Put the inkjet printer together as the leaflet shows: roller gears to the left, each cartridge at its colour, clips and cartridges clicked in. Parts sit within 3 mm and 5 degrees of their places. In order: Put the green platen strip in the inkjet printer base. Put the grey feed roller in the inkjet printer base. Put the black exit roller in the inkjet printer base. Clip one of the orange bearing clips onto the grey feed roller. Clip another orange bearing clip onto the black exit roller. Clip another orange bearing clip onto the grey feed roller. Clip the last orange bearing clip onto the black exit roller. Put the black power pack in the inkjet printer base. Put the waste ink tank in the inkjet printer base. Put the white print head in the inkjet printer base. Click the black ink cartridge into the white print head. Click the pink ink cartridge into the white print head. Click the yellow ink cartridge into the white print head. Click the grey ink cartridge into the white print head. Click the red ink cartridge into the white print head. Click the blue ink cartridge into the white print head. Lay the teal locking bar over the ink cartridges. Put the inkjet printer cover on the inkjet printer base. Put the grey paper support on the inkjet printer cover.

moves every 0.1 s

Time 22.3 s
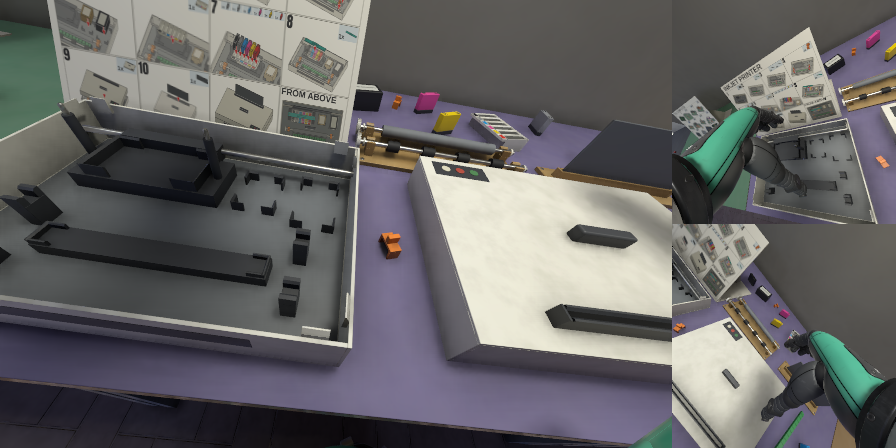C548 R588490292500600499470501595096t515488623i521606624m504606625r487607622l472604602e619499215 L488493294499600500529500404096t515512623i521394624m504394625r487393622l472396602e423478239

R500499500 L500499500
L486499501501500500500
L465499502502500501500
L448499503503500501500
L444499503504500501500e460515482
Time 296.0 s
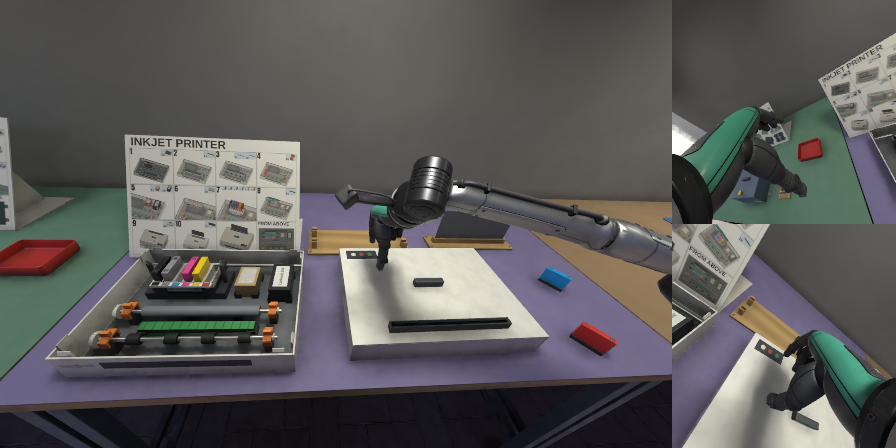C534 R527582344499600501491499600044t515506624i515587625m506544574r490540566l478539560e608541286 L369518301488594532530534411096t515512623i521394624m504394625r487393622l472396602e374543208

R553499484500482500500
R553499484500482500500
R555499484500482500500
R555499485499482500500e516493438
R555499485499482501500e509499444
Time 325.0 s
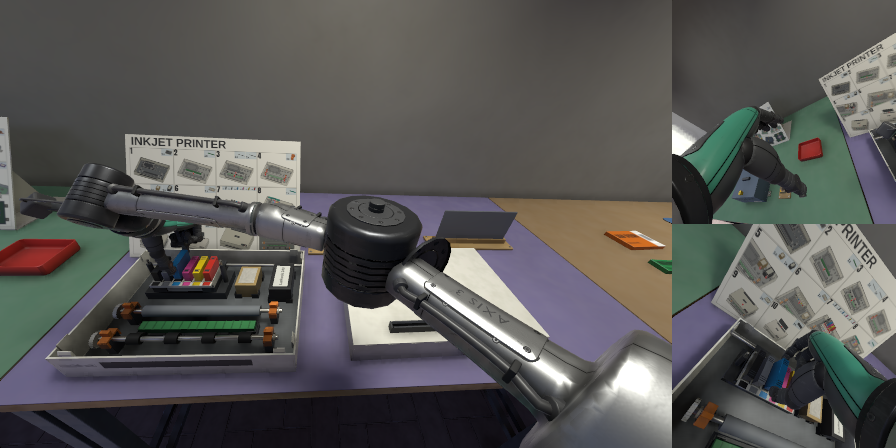C534 R424590339500600500495500600029t515517624i515576625m506545563r490543556l478541551e509542299 L369518300488594532530534411096t515512623i521394624m504394625r487393622l472396602e374543208

hold
hold
R500503500t502524495i502477495
R500506500499500500500t503536489i504465488
R501508501498500499500t504540487i505462486
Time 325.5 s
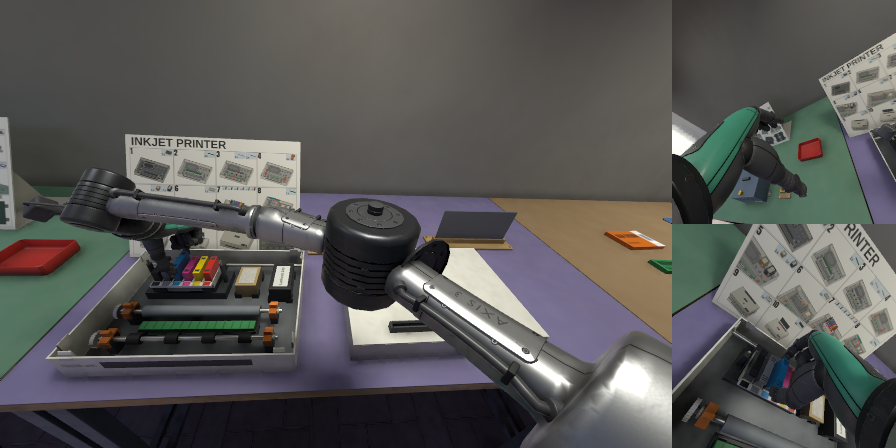C534 R423591340500600499495501600029t515517624i514575625m506545563r490543556l478541551e509543299 L369518301488594532530534411096t515512623i521394624m504394625r487393622l472396602e374543208

R501510501498500499500t504541486i506461486
R500511501498500499500i507461486
R500511501498500499500
R501513501497500499500
R501515501
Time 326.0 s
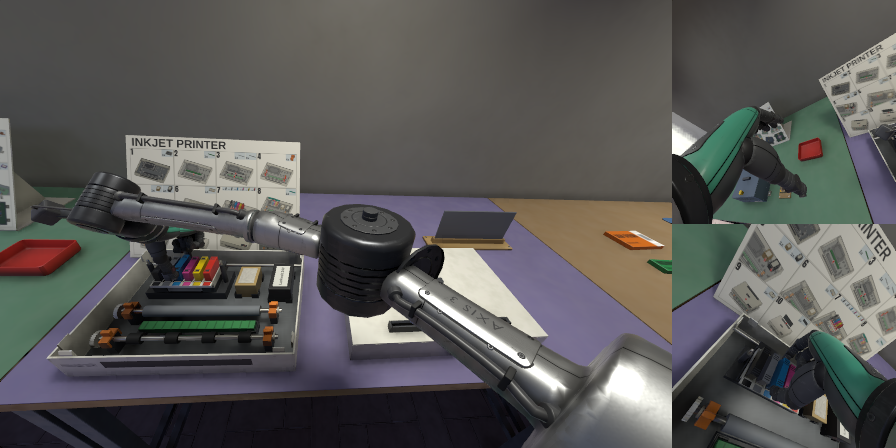C534 R423594340501600496495504600028t515518624i514576625m506545563r490543556l478541551e508544298 L369518301488594532530534411096t515512623i521394624m504394625r487393622l472396602e374544208

R501513501498500499500
R502509501
R501504500501501500500
R501498500504501501500t502531492i505470492
R501497500t501511499i502489499
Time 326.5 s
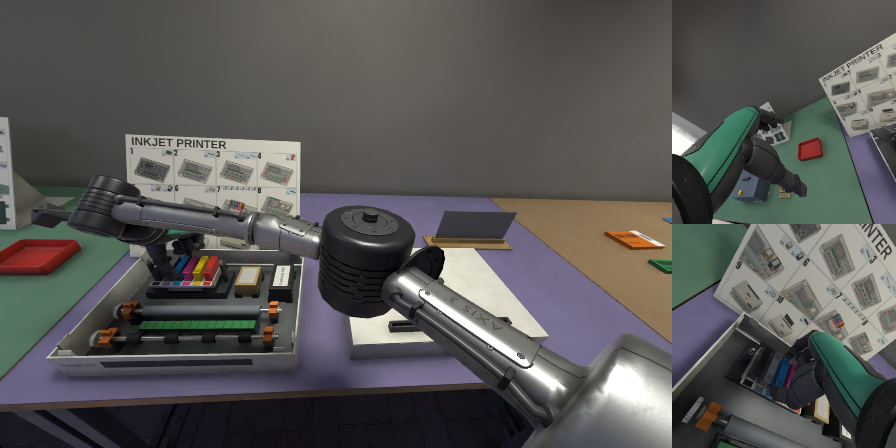C534 R423594340500600498495502600028t515517624i514575625m506545563r490543556l478541551e509545298 L369518300488594532530534411096t515512623i521394624m504394625r487393622l472396602e374543208

Rt500499500i500501500
Rt500499500
Rt500499500i499502500
Rt500499500i500502500
Rt500494500i500505500m500499502r500499501l500499501
Ri501506500m500499505r500499502l500499504
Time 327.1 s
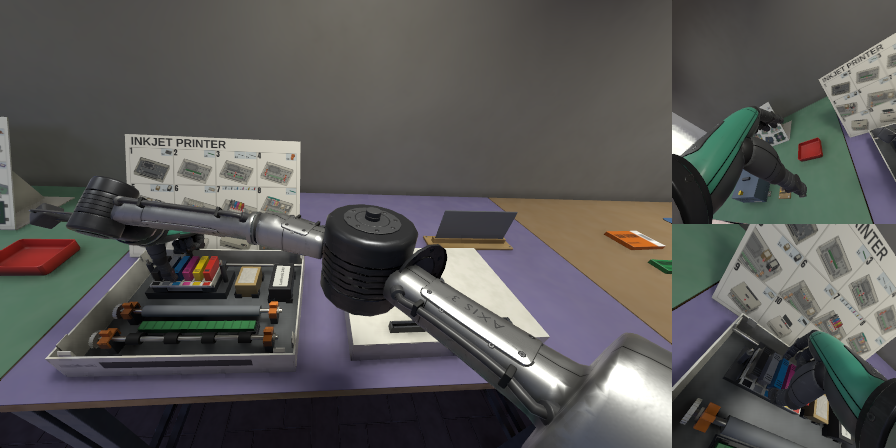C534 R423594340500600499496501600034t515513625i514579625m506545563r490543556l478541551e509545298 L369518300488594532530534411096t515512623i521394624m504394625r487393622l472396602e374543208

Rt500497500i501503500m500498507r500498506l500499503
Rt500501500m500499507r500499504l501499506
Rm500500506r500497504
Rr500498503l501499504
Rr500499503
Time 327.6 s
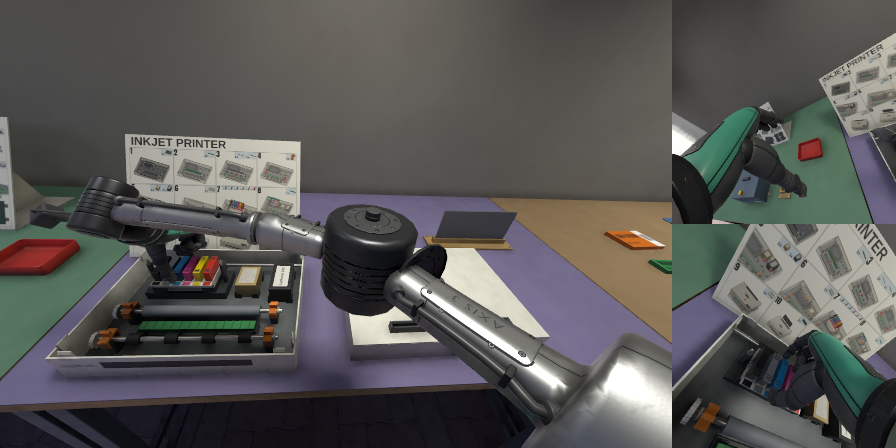C534 R423594340500600499495501600037t515511624i515582625m506543573r490539563l479539558e509545298 L369518300488594532530534411096t515512623i521394624m504394625r487393622l472396602e374543208

Rm500500501
Rm500500501
R501497499r500501501
R501485499r500501501e501491501
R503471500501499499500r500501501
R518465501502495497500r500500501
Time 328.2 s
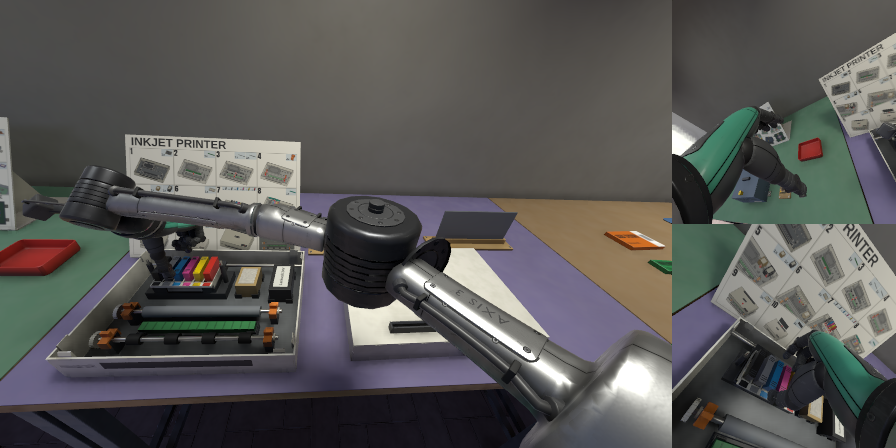C534 R424588340500600500495500600037t515511624i515582625m506543574r490540565l479539559e510541299 L369518301488594532530534411096t515512623i521394624m504394625r487393622l472396602e374543208

R536468501504491494500
R547470503505489492500
R549471503504488491500e546484520
R548471502503488490500e546483515
R548471502503488490500e545485512
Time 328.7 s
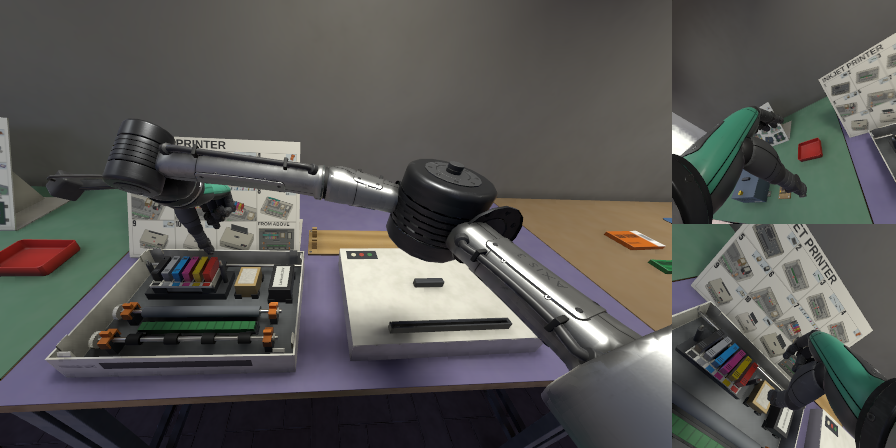C534 R443574341511599508478495597037t515511624i515582625m506544574r490540566l479539559e531534309 L369518301488594532530534411096t515512623i521394624m504394625r487393622l472396602e374543208

R549472502503488490500e546486508
R550474503503488490500
R550473503503488491500
R550475502502488491500
R550475502502488490500
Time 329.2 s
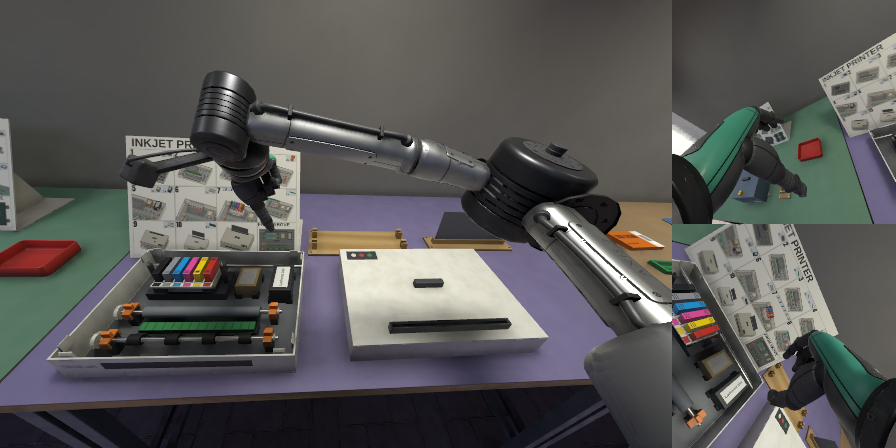C534 R471560343524595519455494589037t515511624i515582625m506544574r490540566l479539559e555528311 L369519301488594532530534411096t515512623i521394624m504394625r487393622l472396602e374544208

R551476503502489490500e545492493
R552477503502489490500e547491489
R552478502501488490500
R552478502501488490500
R553481502501489490500
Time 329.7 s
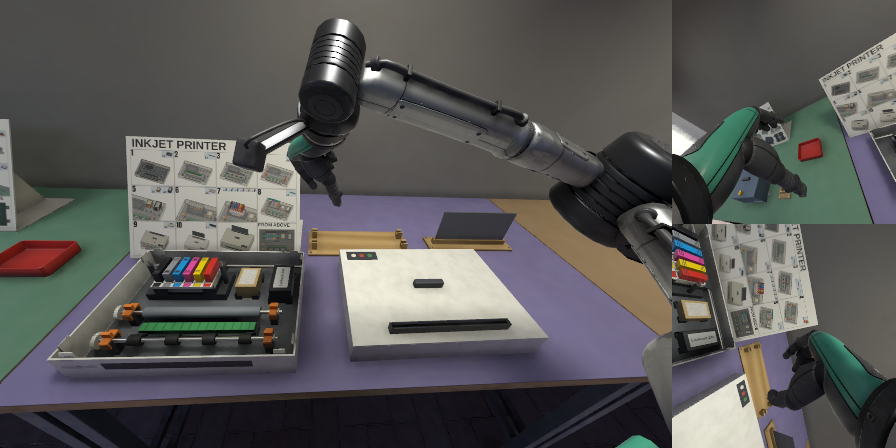C534 R496549344534590528438499578037t515511624i515582625m506544574r490540566l479539559e579525306 L369519301488594532530534411096t515512623i521394624m504394625r487393622l472396602e374544208

R553481503501489490500
R553482503500489489500
R553483503500489489500
R553485503500489490500
R554485502500489490500
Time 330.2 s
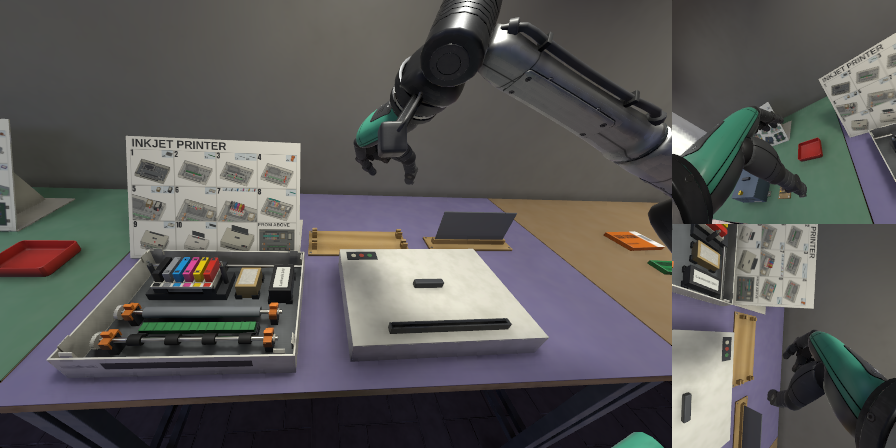C534 R523540346543582538424510564037t515511624i515582625m506544574r490540566l479539559e599527294 L369519301488594532530534411096t515512623i521394624m504394625r487393622l472396602e374544208

R554486502499489489500
R554486503499490489500
R554486503499490489500
R554487503498490489500
R554487503498490489500
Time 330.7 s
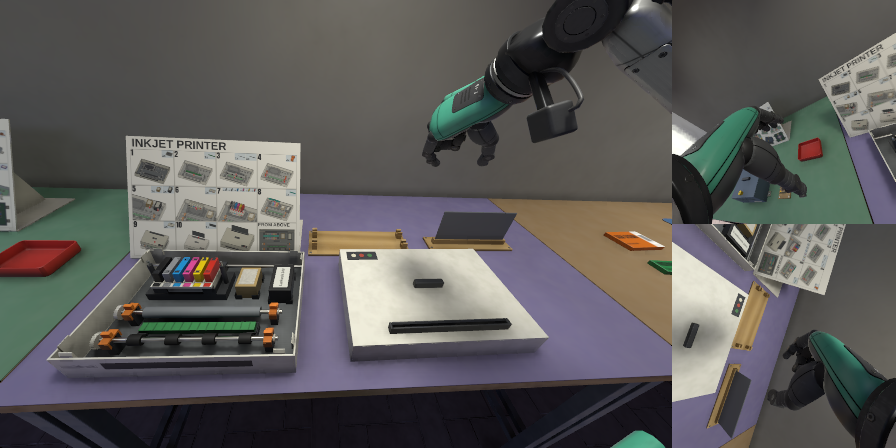C534 R554533348550573547416527546037t515511624i515582625m506544574r490540566l479539559e612531280 L369519301488594532530534411096t515512623i521394624m504394625r487393622l472396602e374544208

R555488503497490488500
R555488502497490488500
R555489502497490488500
R555489503497490488500
R555490503497491488500
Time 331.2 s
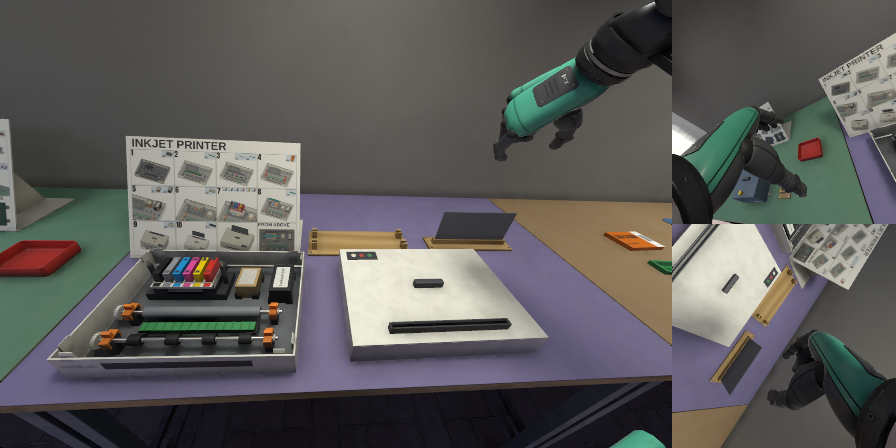C534 R583527349554565553416546529037t515511624i515582625m506544574r490540566l479539559e618533271 L369519301488594532530534411096t515512623i521394624m504394625r487393622l472396602e374544208

R555491503497491488500
R555492503496491487500
R555493503496491487500
R555494503496491487500
R553494503496491487500
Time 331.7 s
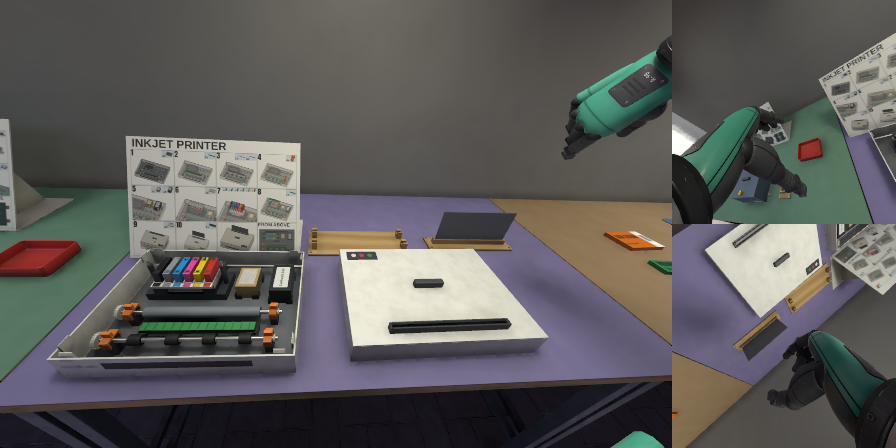C534 R612523351558557559425565512037t515511624i515582625m506544574r490540566l479539559e619534267 L369519301488594532530534411096t515512623i521394624m504394625r487393622l472396602e374544208

R544495502497493489500
R532497501498495492500
R517498501
hold
hold
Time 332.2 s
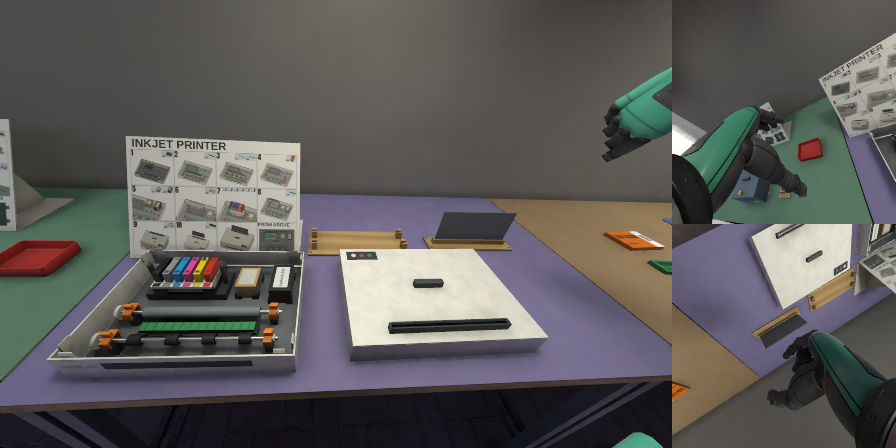C534 R626522352559552562432573504037t515511624i515582625m506544574r490540566l479539559e619534267 L369519301488594532530534411096t515512623i521394624m504394625r487393622l472396602e374544208

R499498500500500499500
hold
hold
Rt500498500i501503501m500500504
Rt500491501i503511501m499503522
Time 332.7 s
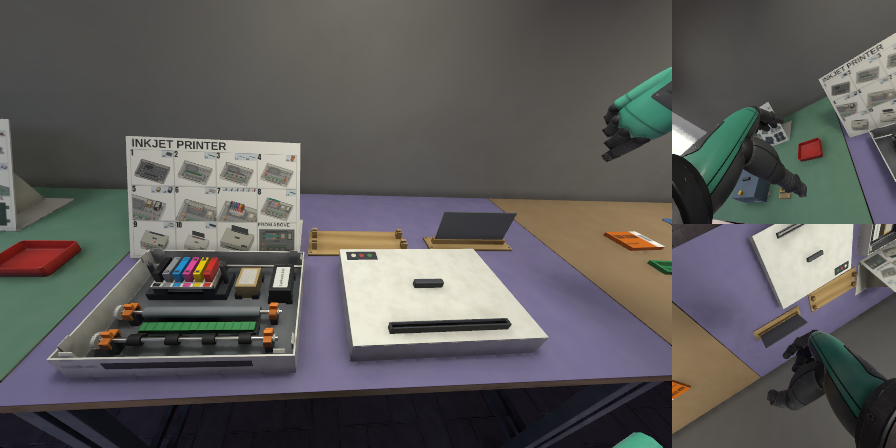C534 R626522352560552562432574504039t515510625i515584626m506543577r490540566l479539559e619534267 L369519301488594532530534411096t515512623i521394624m504394625r487393622l472396602e374544208

Rt500483500i505517500m498525542
Rt500480498i506516499m500549544
Ri506512498m501558528
R500499500t500492498i504507498m502537509
Ri502504499m501520501
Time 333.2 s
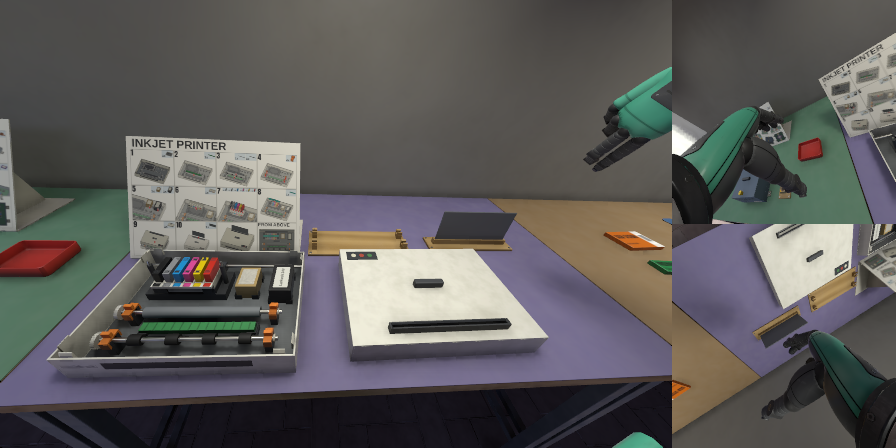C534 R626522352560551562432574504096t515489623i523605624m506601625r490540566l479539559e619534267 L369519301488594532530534411096t515512623i521394624m504394625r487393622l472396602e374544208

hold
Rm500504500
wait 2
B501500501
B503500507
B507500516
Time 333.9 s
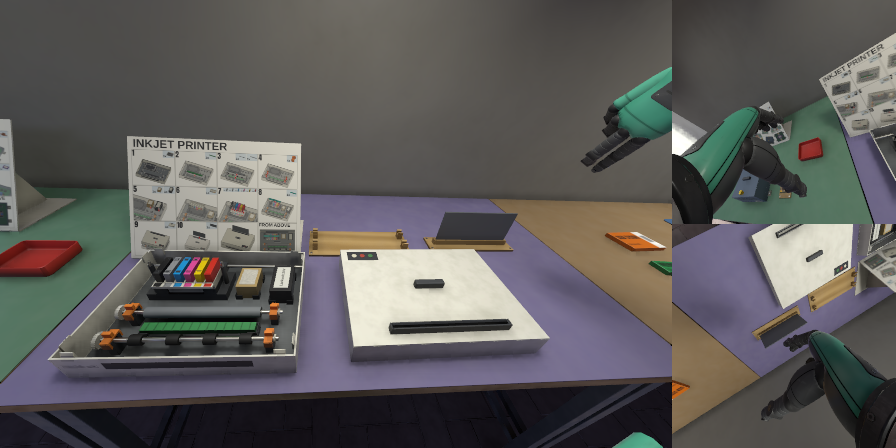C534 R626522352560551562432574504096t515488623i523606624m506606625r490540566l479539559e619534268 L369519301488594532530534411096t515512623i521394624m504394625r487393622l472396602e374544207

B511500525
B515500534
B518500542
B522500550
B525501557
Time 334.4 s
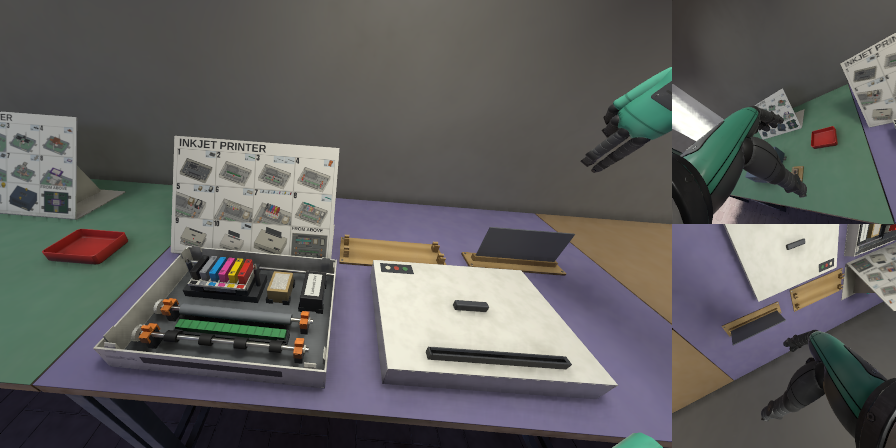C534 R626522352559552562432574504096t515488623i523606624m506606625r490540566l479539559e619534267 L369519301488594532530534411096t515512623i521394624m504394625r487393622l472396602e374544208

B527501564
B530501569
B532501575
B534502579
B535502582
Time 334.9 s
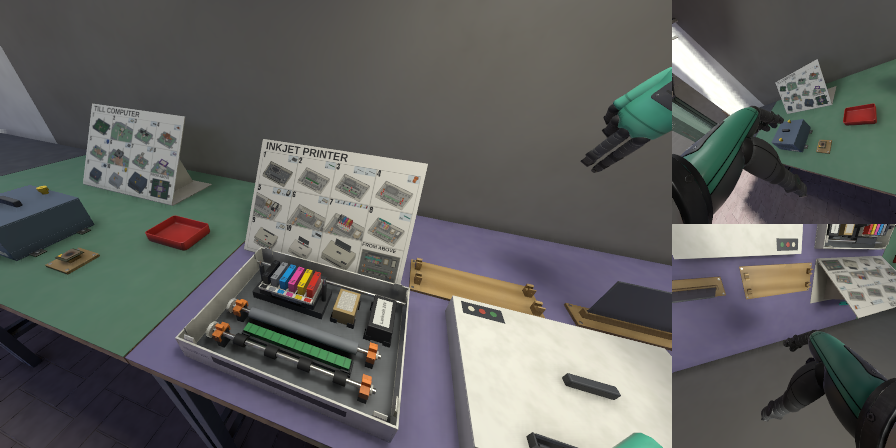C534 R626522352559552562432574504096t515488623i523606624m506606625r490540566l479539559e619534267 L369519301488594532530534411096t515512623i521394624m504394625r487393622l472396602e374544207

B537502584
B537502586
B538502587
B537502586
B537502585
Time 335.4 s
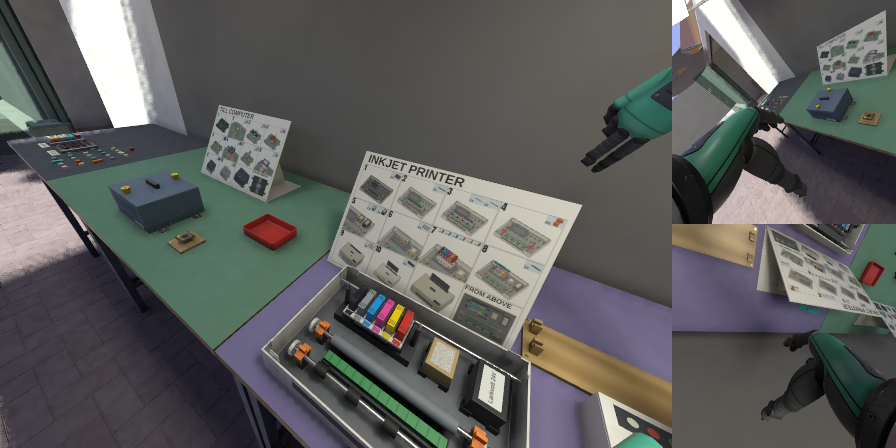C534 R626522352560552562432574504096t515488623i523606624m506606625r490540566l479539559e619534267 L369519301488594532530534411096t515512623i521394624m504394625r487393622l472396602e374544207

B535501582
B534501579
B532501575
B531501570
B528501564
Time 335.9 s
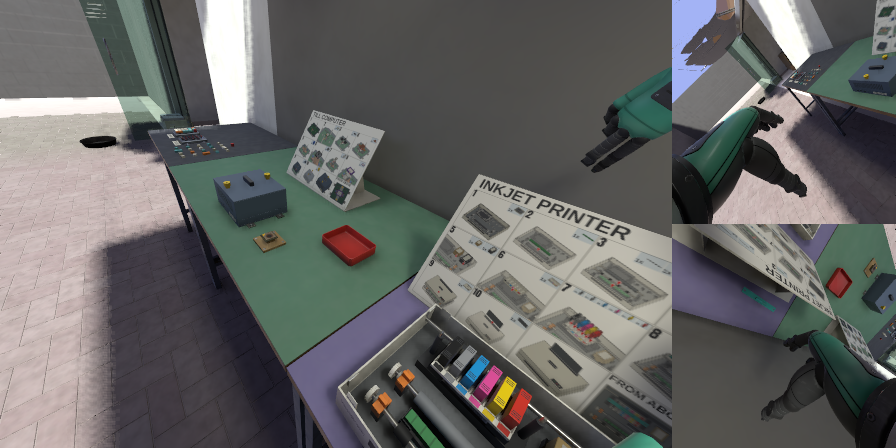C534 R626522352560552562432574504096t515488623i523606624m506606625r490540566l479539559e619534267 L369519301488594532530534411096t515512623i521394624m504394625r487393622l472396602e374544207

B525501558
B522501551
B518500543
B515500534
B511500526
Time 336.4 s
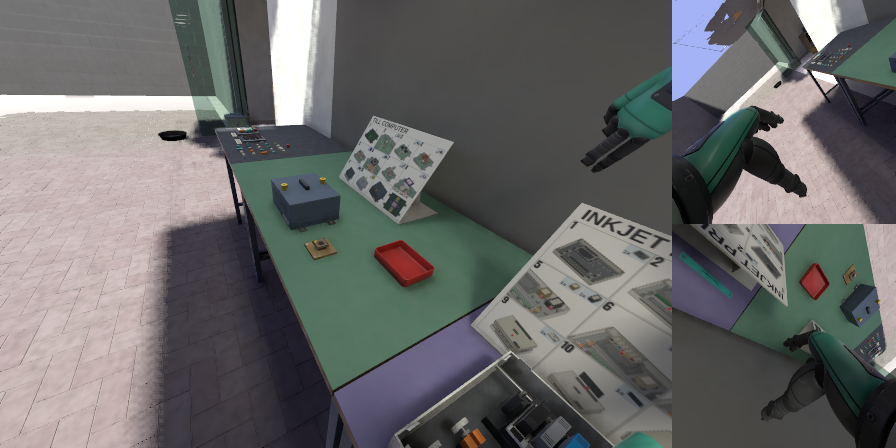C534 R626522352560552562433574504096t515488623i523606624m506606625r490540566l479539559e620534267 L369519301488594532531534411096t515512623i521394624m504394625r487393622l472396602e375544207

B508500517
B503500508
hold
hold
hold
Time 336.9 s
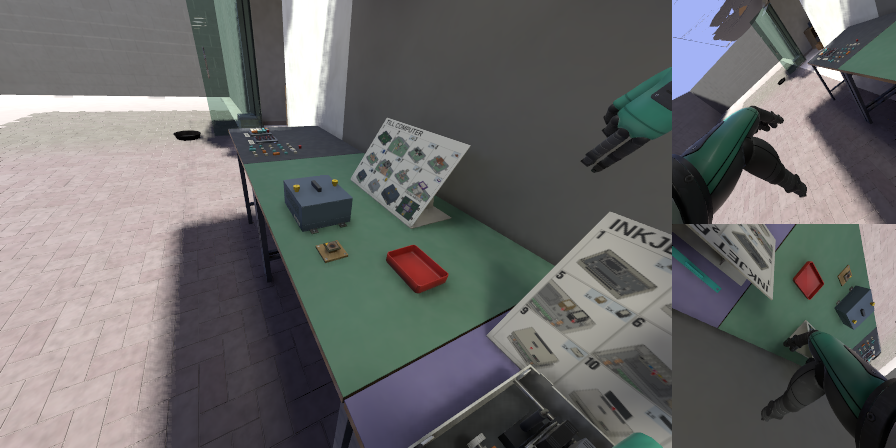C534 R626522352560551562432574504096t515488623i523606624m506606625r490540566l479539559e620534267 L369519301488594532530534411096t515512623i521394624m504394625r487393622l472396602e374544208

hold
hold
hold
hold
hold
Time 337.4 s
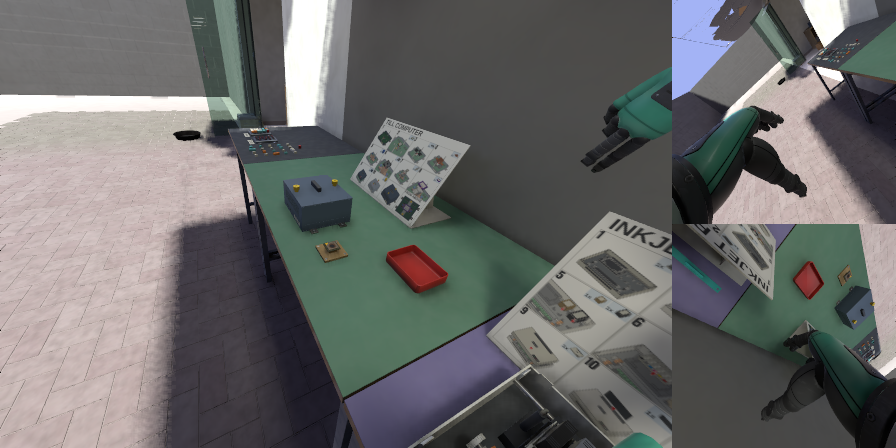C534 R626522352560551562432574504096t515488623i523606624m506606625r490540566l479539559e619534267 L369519301488594532530534411096t515512623i521394624m504394625r487393622l472396602e374544208

hold
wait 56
R500500500
Re502498496
hold
R501498499e501501499
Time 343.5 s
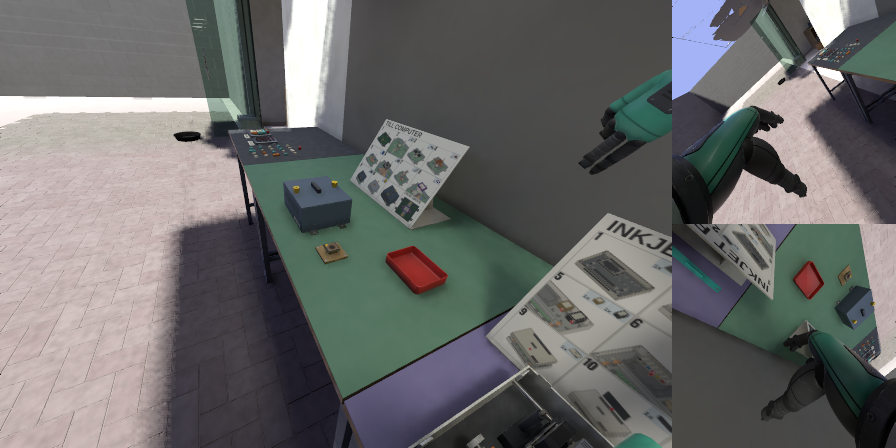C534 R626523353560551562432574504096t515488623i523606624m506606625r490540566l479539559e620534267 L369519301488594532531534411096t515512623i521394624m504394625r487393622l472396602e374544207

Re500503500
R501499500e500502499
Re500500499
Re500501499
Re505481481
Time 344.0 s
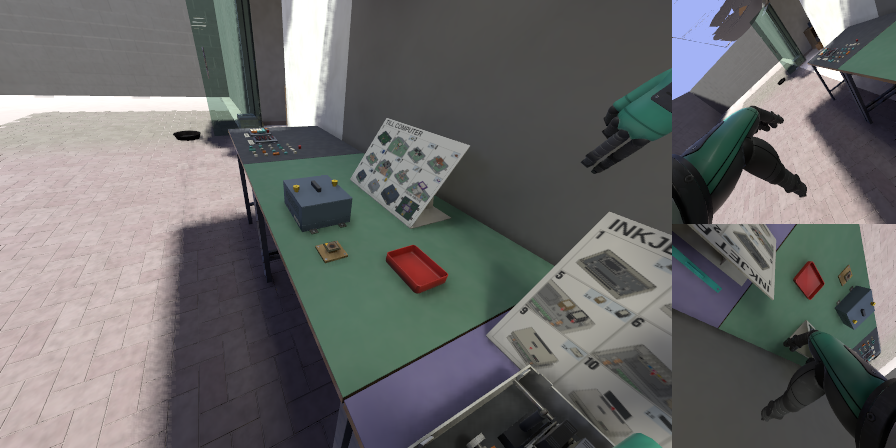C534 R627522352560552562432574504096t515488623i523606624m506606625r490540566l479539559e620534267 L369519301488594532530534411096t515512623i521394624m504394625r487393622l472396602e374544208

Re504433446 Le500501499
Re496412435
Re485404442
Re474389453
Re464393468
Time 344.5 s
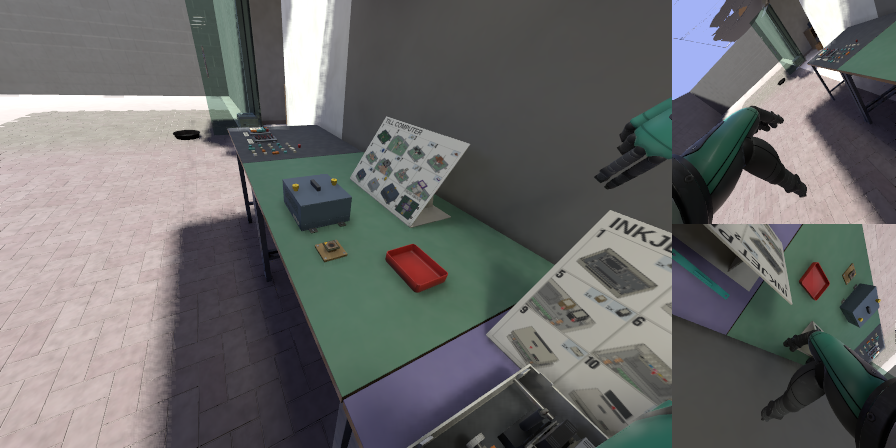C534 R633527348560555559430571505096t515488623i524606624m506606625r490540566l479539559e621519249 L369518301488594532530534411096t515512623i521394624m504394625r487393622l472396602e374544208

R472475513e460412481
Re471450492
hold
hold
hold
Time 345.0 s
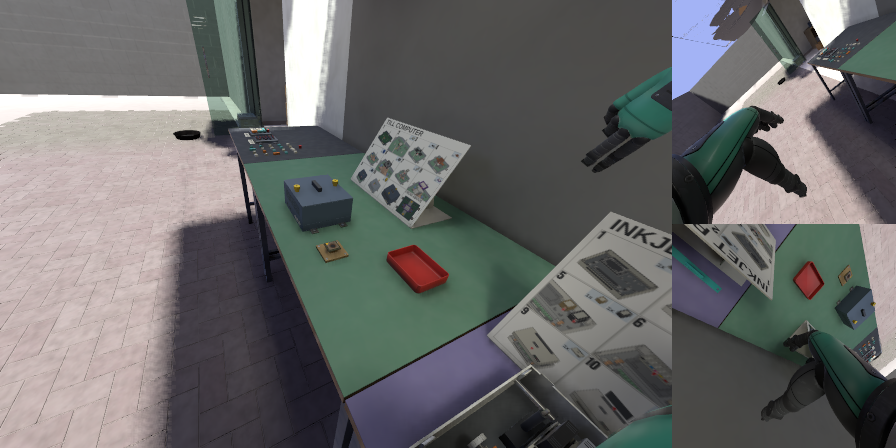C534 R626522352560552561433574504096t515488623i524606624m506606625r490540566l479539559e611495244 L369519301488594531530534411096t515512623i521394624m504394625r487393622l472396602e374544208

hold
hold
R512507492494500505500t500506502i500498501m500498500
R527517486488500509500t500513502i500493501m500493500
R534525483484500512500t500517501i500488501m500488500
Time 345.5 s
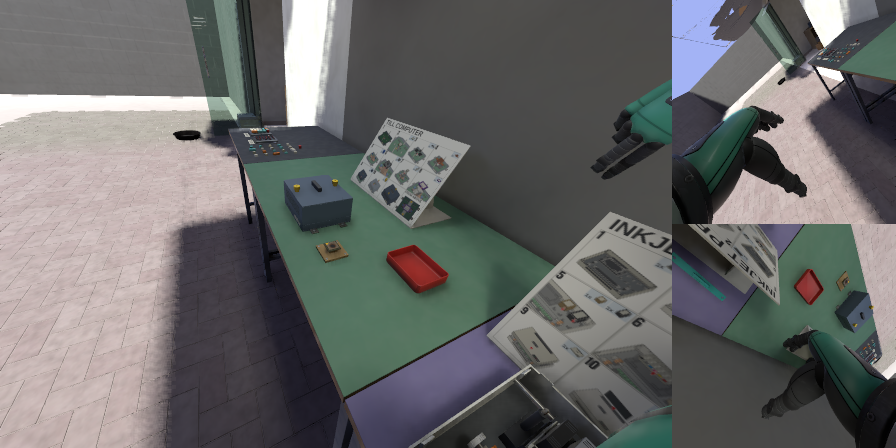C534 R631525349556560557428569498096t515493624i523603625m506604625r490540566l479539559e613498246 L369519301488594532531534411096t515512623i521394624m504394625r487393622l472396602e375544208

R532529483484501512500i500488500m500488500
R528532482484501511500t500509500i500489500m500488500e505513517
R524534481484501511500t500510500i500488500m500488500e504513517
R519538481484501511500t500514500i500488500m500488500e505516517
R515542481484500511500t500513500i500488500m500488500e506519517
